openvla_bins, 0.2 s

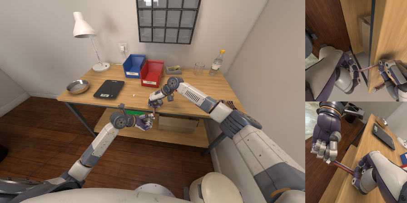R 13 41 678, -2 73 68, -98 -13 11, 0, tips 17 41 105, 20 50 106, 6 45 63, -10 43 56, -22 42 51. L 13 97 626, 94 -26 22, -1 -65 -76, 0, tips 18 -38 105, 19 -51 107, 6 -45 63, -10 -42 56, -22 -41 51. Head 8 46. Camera 1248, 0 -70 -71

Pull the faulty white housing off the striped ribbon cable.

128 128 128 128 128 128 0 128 128 128 128 128 128 128 128 128 128 128 128 128 128 128 128 128 128 128 127 127 1 129 124 124 129 131 124 128 128 128 128 128 128 128 128 128 128 128
